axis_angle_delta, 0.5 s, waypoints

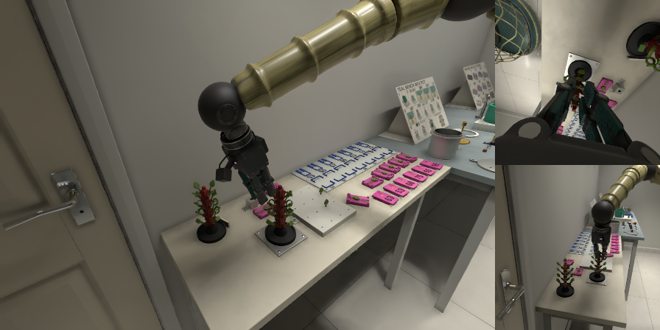R 763 175 192, -2 -35 -94, 100 -4 0, 17. Camera 400 473 506, 72 -52 -46, -61 -79 -7

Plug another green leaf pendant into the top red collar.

position: 0.5 -0.3 -0.3; rotation: -0.24 -0.84 0.48 1.0; gripper: 0.0
